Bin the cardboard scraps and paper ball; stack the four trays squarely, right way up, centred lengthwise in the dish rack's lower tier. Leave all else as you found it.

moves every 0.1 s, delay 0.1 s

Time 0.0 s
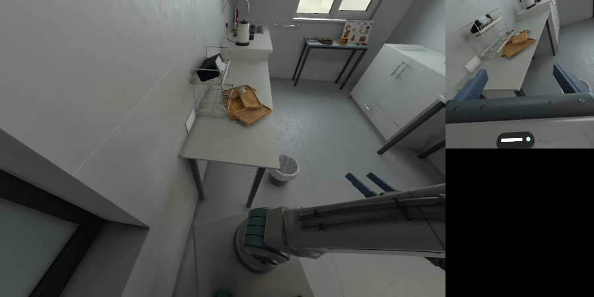C549 R618609314476515596593532519110e579531259 E489549

hold
E494500
E478498
E453496
E425494
E397492
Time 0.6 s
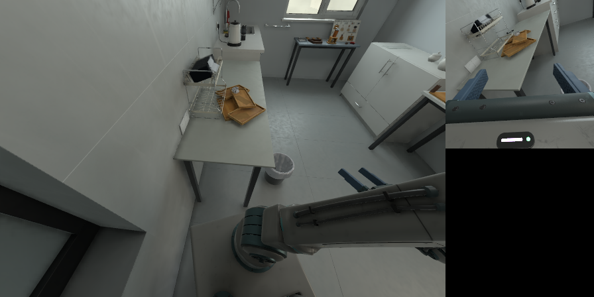C549 R604610331461515591589532533110e574531270 E480549

E372490
E351489
E336487
E326487
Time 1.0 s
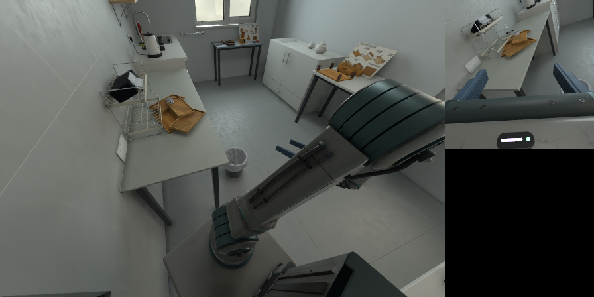C546 R532611369418515555556532576110e540532301 E447546

E322486
E323486
E331487
E345488
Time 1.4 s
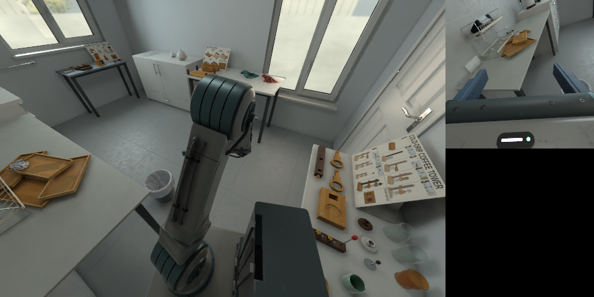C543 R441612357401515493498532595110e488533308 E409543

E364490
E388491
E415493
E445496
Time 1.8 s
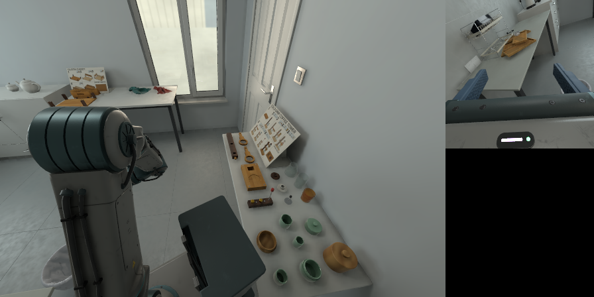C541 R381613302421515441447532579110e447534287 E376541

hold
hold
hold
hold
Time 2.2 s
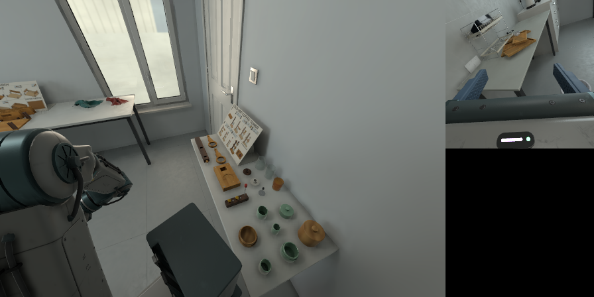C540 R372613284430515430437532570110e440534278 E368540

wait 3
E505500
E519501
E539503
E563506
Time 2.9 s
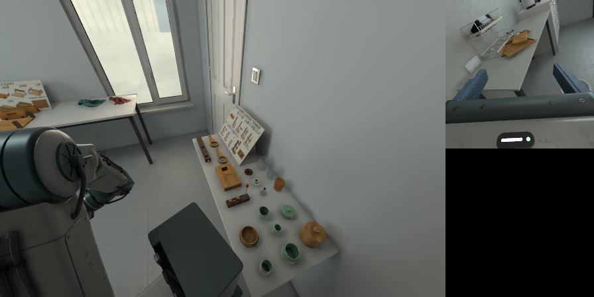C540 R377613296424515437443532576110e444534284 E373541

E587508
E611510
E632512
E650514
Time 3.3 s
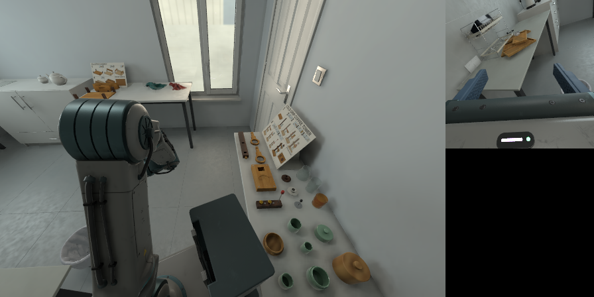C543 R421612345404515478483532593110e476533305 E400543

E664515
E676516
E684516
E688517
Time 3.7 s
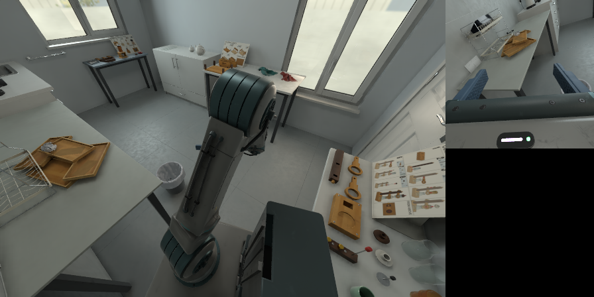C547 R522610371414515549551532580110e535532304 E442547

E688517
E684517
E676516
E665515
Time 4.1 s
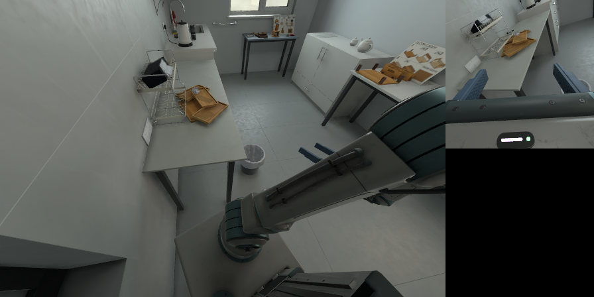C550 R607609328464515592590532530110e575531268 E482550

E650514
E633512
E612510
E589508
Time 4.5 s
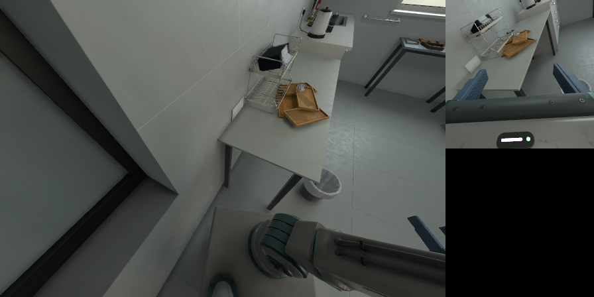C554 R645608246527515595590532470110e583529218 E519554

E564506
E538504
hold
hold
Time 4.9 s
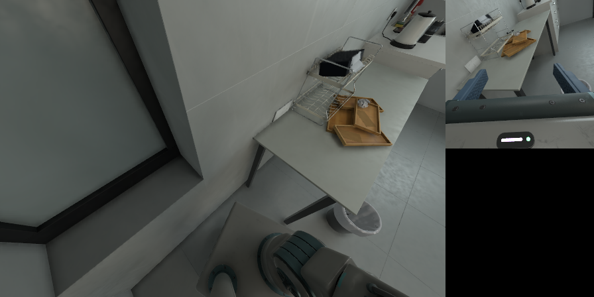C555 R646608221543515589583532455110e580529204 E529555

hold
hold
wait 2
B501500499
B507500490
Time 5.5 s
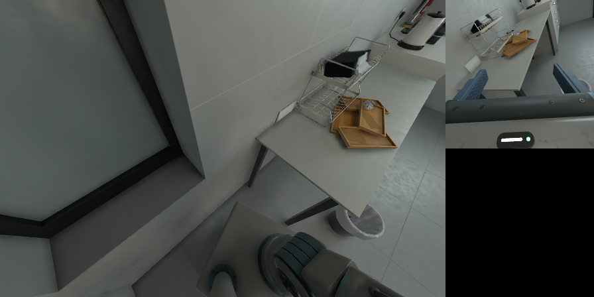C555 R646607221543515589583532454110e580529204 E529555

B519500474
B531499457
R501500501 B535498451
B530499458
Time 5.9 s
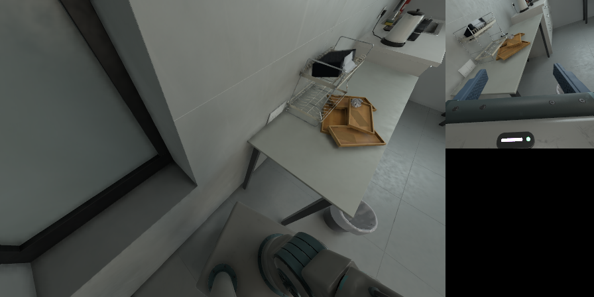C555 R646607220543515589583532454110e579529203 E529555

B517499478
B505500493
R499500500 B499500495
B499500488
